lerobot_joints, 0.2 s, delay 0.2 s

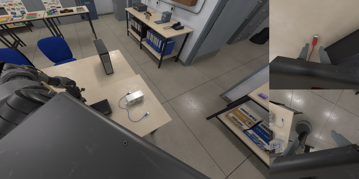R joints 0 144 15 111 -76 54 126, 356 -445 676, 0 0 -100, 0 -100 0, 110. L joints 21 78 -77 80 -40 -3 92, 216 638 48, -10 -1 -99, 4 -100 0, 35. Torso joints 942. Base. Head 29 54. Camera 114 35 828, 51 28 -81, 48 -88 0
{"right_j1.pos": 0.1, "right_j2.pos": 144.1, "right_j3.pos": 15.3, "right_j4.pos": 111.1, "right_j5.pos": -75.5, "right_j6.pos": 54.3, "right_j7.pos": 126.4, "right_grip.pos": 100, "left_j1.pos": 21.3, "left_j2.pos": 77.6, "left_j3.pos": -77.4, "left_j4.pos": 80.4, "left_j5.pos": -39.6, "left_j6.pos": -3.3, "left_j7.pos": 92.0, "left_grip.pos": 32, "t1.pos": 942.2, "forward.pos": 0.0, "left.pos": 0.0, "turn_left.pos": 0.0, "pan.pos": 28.6, "tilt.pos": 54.4}

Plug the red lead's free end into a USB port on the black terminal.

{"right_j1.pos": 0.1, "right_j2.pos": 144.1, "right_j3.pos": 15.3, "right_j4.pos": 111.2, "right_j5.pos": -75.6, "right_j6.pos": 54.3, "right_j7.pos": 126.4, "right_grip.pos": 100, "left_j1.pos": 20.2, "left_j2.pos": 73.2, "left_j3.pos": -77.8, "left_j4.pos": 74.1, "left_j5.pos": -37.7, "left_j6.pos": -2.2, "left_j7.pos": 89.8, "left_grip.pos": 32, "t1.pos": 942.2, "forward.pos": 0.0, "left.pos": 0.0, "turn_left.pos": 0.0, "pan.pos": 28.6, "tilt.pos": 54.4}
